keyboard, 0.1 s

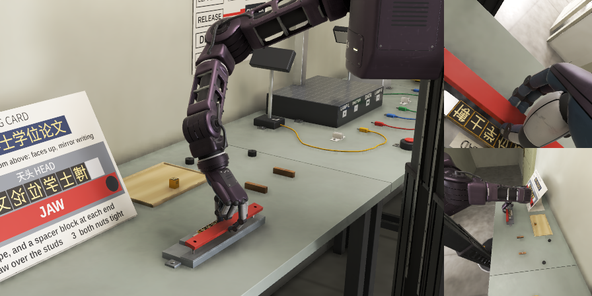R 25 601 1351, -17 98 10, 80 20 -56, 19, tips 13 25 104, 20 56 105, 6 57 105, -9 36 47, -18 35 42. Base. Camera 1448, 1 31 95, 100 -3 0

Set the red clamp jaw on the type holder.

> a1 f1 w1 x15 thumb 0 1 -1
